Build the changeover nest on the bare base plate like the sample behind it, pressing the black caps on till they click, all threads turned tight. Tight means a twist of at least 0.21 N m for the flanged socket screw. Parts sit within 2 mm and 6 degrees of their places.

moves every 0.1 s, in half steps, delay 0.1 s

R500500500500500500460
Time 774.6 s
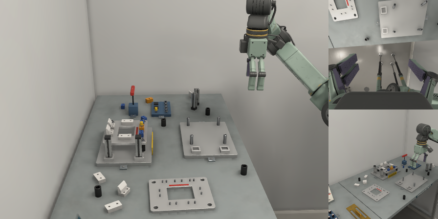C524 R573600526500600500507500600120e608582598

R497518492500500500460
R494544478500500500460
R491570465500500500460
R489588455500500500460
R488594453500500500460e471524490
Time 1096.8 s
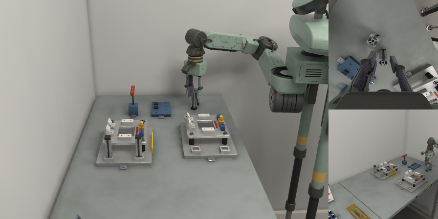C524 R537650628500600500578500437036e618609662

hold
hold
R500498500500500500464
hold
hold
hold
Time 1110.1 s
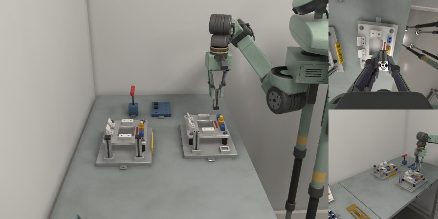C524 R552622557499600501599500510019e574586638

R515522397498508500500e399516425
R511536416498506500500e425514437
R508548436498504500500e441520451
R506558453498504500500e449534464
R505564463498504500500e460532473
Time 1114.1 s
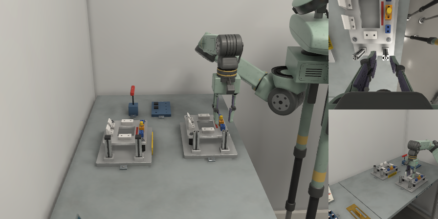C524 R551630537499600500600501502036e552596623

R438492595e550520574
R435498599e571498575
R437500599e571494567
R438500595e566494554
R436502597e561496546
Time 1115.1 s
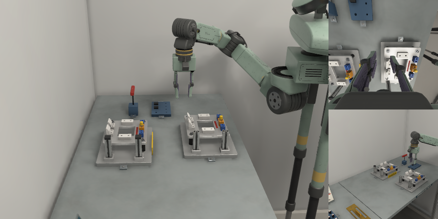C524 R519629587500600500600500502036e578599648

R439524591e522498511
R443530586e513506510
R448536578
R454540567
R460542560
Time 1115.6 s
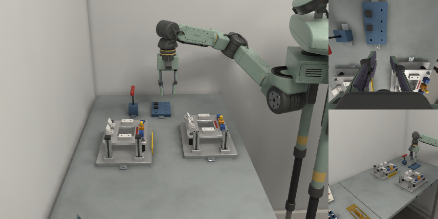C524 R505637608500600500600500502036e580602651

R463546557
R465550553500500500500
R466554549
R469552542
R474546536
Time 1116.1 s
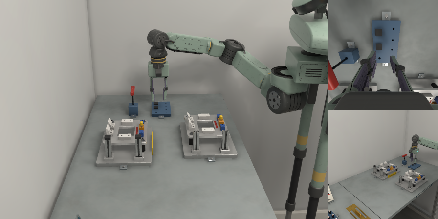C524 R497650622501600500600499502036e579610653

R485530522
hold
R500500502
hold
R500500500
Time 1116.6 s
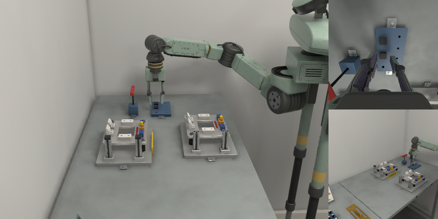C524 R495653625500600500600500502036e578612653

R500510500
R500520500
R500528500
R500526500
R500516500
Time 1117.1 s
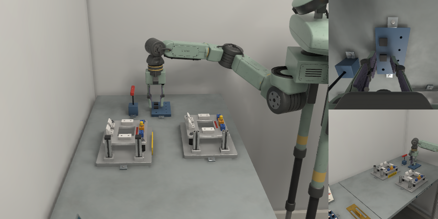C524 R495658625500600500600500502036e579614654

R500506500
hold
R500500500500500500464
R500500500
hold
hold
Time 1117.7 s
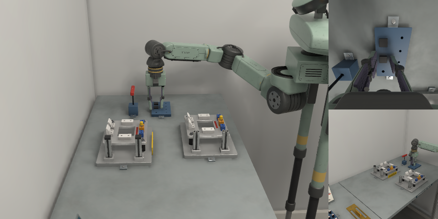C524 R495659625500600500600500502026e579614654

hold
hold
hold
hold
hold
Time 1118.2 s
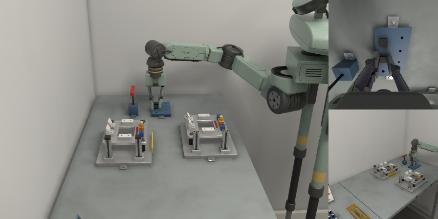C524 R495659625500600500600500502019e579614654

hold
R500494500
R500486500
R500480500
R501476496
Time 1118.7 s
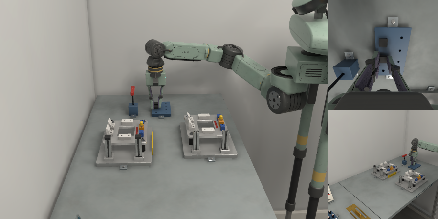C524 R495657625500600500600500502019e578613653

R509462477
R518446455
R526436434
R530434421
R533440413
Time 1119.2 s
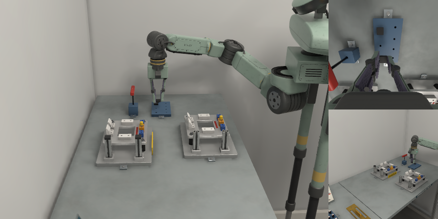C524 R499645614500600501600500502019e578606651

R536446404
R537460400
R539472400
R539482396
R539490396
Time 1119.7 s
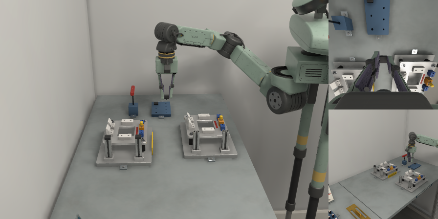C524 R508634589500600501600500502019e574597645

R540496394
R540500394
R540500394
R539502396
R540502394e449500450
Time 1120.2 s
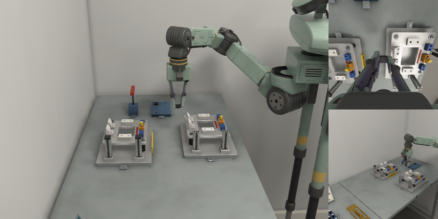C524 R518633562500600501600500502019e565591634

R540502392e444502443
R539500396e447498438
R537500402e445508435
R531512415e450516444
R522522439e466512458
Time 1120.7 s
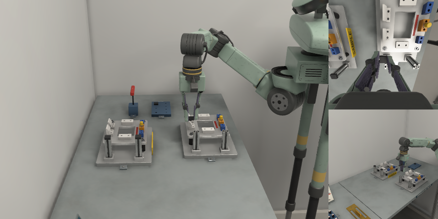C524 R529633536500600501600500502019e551592619

R512518468
hold
hold
hold
R500504502
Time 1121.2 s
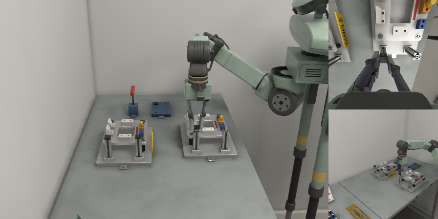C524 R531636530500600500600500502019e549593616

R500508502
R498510502
R498510500
R500510500
R500510500
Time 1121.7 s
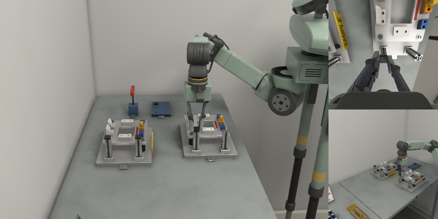C524 R531638530500600500600500502019e549594617

R500506500
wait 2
R500508500
R498512500
R498516500
R498520500
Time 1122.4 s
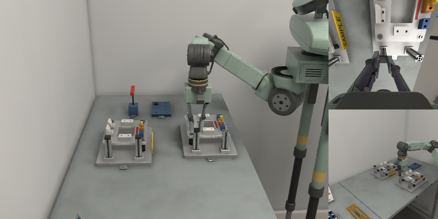C524 R531639530500600500600500502019e549594617

hold
hold
R498524500
R498526500
R498528500
R498530500
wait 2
R498516502
R498504502
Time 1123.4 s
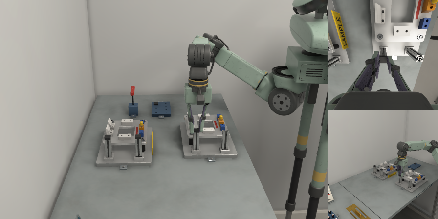C524 R531639530499600500600501502019e549594617

R498496500
R500492500
hold
hold
hold
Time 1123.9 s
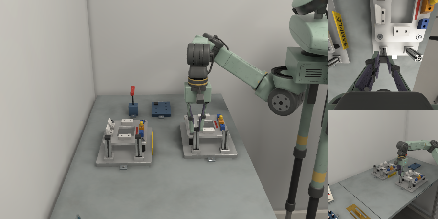C524 R531638530500600500600500502019e549594616

R500504500
R500508500
hold
R500502500500500500510
hold
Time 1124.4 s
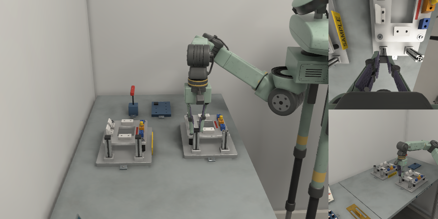C524 R531639530500600500600500502019e549594617

hold
hold
hold
hold
R500496500
R500490500
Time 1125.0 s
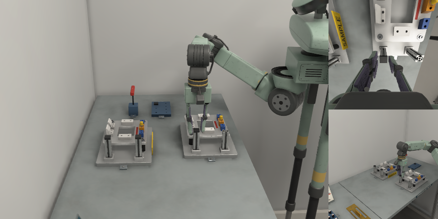C524 R531639530500600500600500502029e549594617

R500484500
R499480504500500500507
R490476530
R480476559
R471482585
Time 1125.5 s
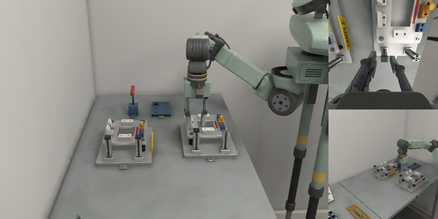C524 R529633536500600500600500502036e552593620

R467494597
R463500604
R464502606
R463500604
R465500601e549508550
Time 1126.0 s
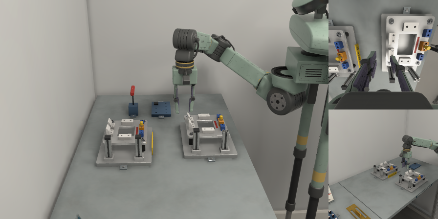C524 R520633561500600500600500502036e561600636

R465500603e556492545
R464500606e552498540
R464500606e539512535
R463502602e540500527
R463502604e543486522
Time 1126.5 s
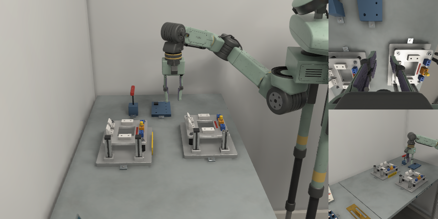C524 R511633588500600500600500502036e573601646

R464504606e537496519
R465512601e523514519
R465522599
R469528587
R474534576e515506510
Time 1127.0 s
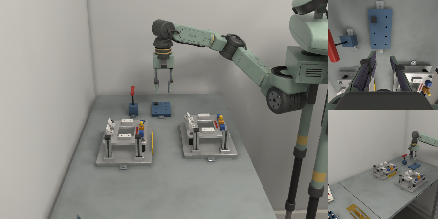C524 R502636614500600500600500502036e579603651

R475538568e519496508
R478540561e511504507
R480546559e505520509
R481550555
R482548549
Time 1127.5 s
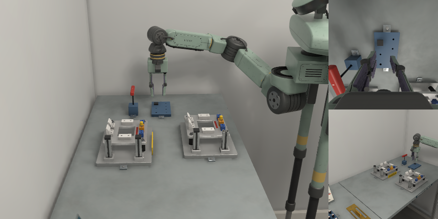C524 R496648630500600500600500502036e581606653

R485544538
R491528523
hold
hold
hold
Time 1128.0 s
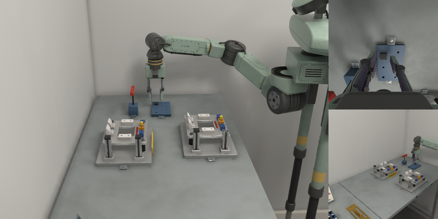C524 R494654636500600500600500502036e581610654

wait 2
R500510500
R502520498
R502528498
R500526500
R500516500
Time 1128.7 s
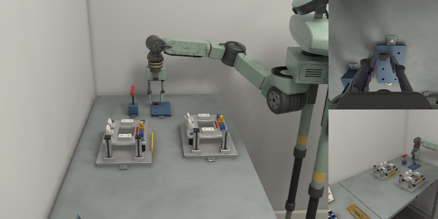C524 R495658635500600500600500502036e582612655

R500506500
hold
R500500500498500500464
hold
hold
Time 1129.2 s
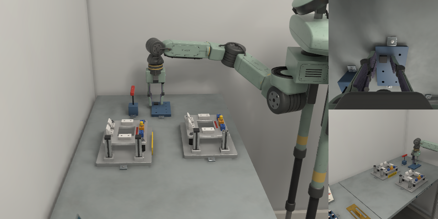C524 R495659635500600500600500502036e582613655

hold
hold
hold
hold
hold
hold
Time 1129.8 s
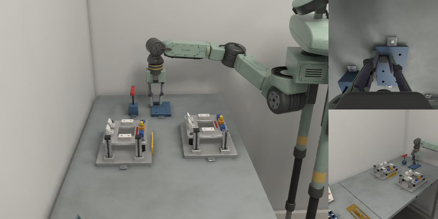C524 R495659635500600500600500502020e582613655

hold
hold
hold
hold
hold
